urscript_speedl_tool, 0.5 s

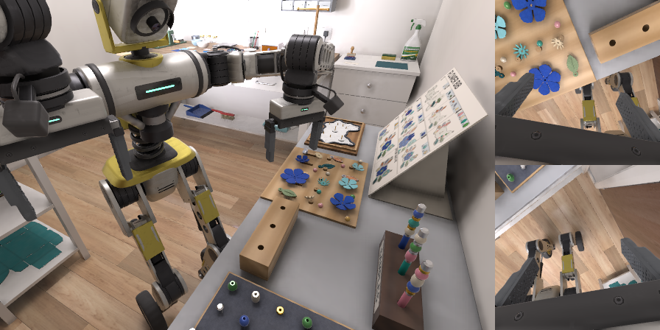R -227 219 272, 0 100 0, -73 0 -68, 110. L 104 301 514, -1 100 0, -90 -1 -44, 110. Base. Camera 457, 0 56 83, 100 0 0

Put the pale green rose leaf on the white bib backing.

speedl(in_tool([0.000, 0.000, 0.000, 0.00, 0.00, 0.00]), a=5) # right
rq_move(0) # right
speedl(in_tool([-0.009, -0.015, 0.030, 0.01, 0.01, -0.70]), a=5) # left
rq_move(0) # left
set_base([0.000, 0.000, 0.000])
